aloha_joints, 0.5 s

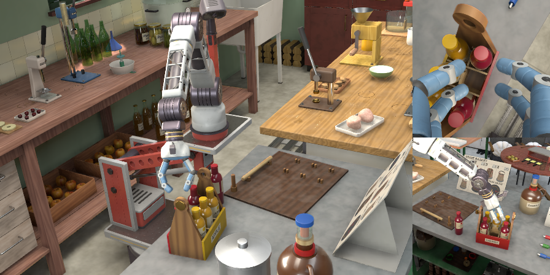R joints 68 30 95 9 29 73, 566 -635 212, 24 -39 -89, -85 -53 1, 38, tips 18 -27 147, 18 27 147, -18 26 147, -18 -26 147. Torso joints 385. Base. Camera 1475 -1805 1110, -50 75 -44, 85 52 -8
[1.189, 0.516, 1.652, 0.152, 0.506, 1.277, 0.30, 0.018, -0.027, 0.147, 0.018, 0.027, 0.147, -0.018, 0.026, 0.147, -0.018, -0.026, 0.147, 0.385, 0.000, 0.000, 0.000]

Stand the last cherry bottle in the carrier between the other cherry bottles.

[1.158, 0.275, 1.875, 0.098, 0.562, 1.375, 0.30, 0.018, -0.027, 0.147, 0.018, 0.027, 0.147, -0.018, 0.026, 0.147, -0.018, -0.026, 0.147, 0.385, 0.000, 0.000, 0.000]
